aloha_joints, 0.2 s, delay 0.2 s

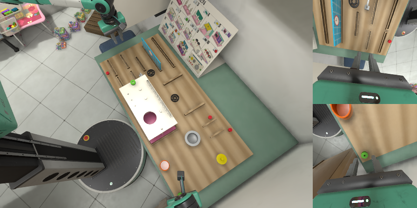R joints -24 25 12 98 28 -78 102, 300 -479 861, 0 0 -100, 95 -32 0, 41. L joints 23 42 -49 103 44 -86 130, 478 260 977, 0 0 -100, -100 7 0, 23. Torso joints 940. Base. Camera 320 -348 1620, 16 32 -93, 81 -58 -6
[0.397, 0.735, -0.858, 1.795, 0.767, -1.509, 2.272, 0.21, -0.415, 0.439, 0.203, 1.704, 0.491, -1.363, 1.772, 0.37, 0.940, 0.000, 0.000, 0.000]

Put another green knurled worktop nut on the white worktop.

[0.397, 0.735, -0.858, 1.795, 0.767, -1.509, 2.272, 0.21, -0.407, 0.430, 0.194, 1.679, 0.479, -1.340, 1.767, 0.37, 0.940, 0.000, 0.000, 0.000]
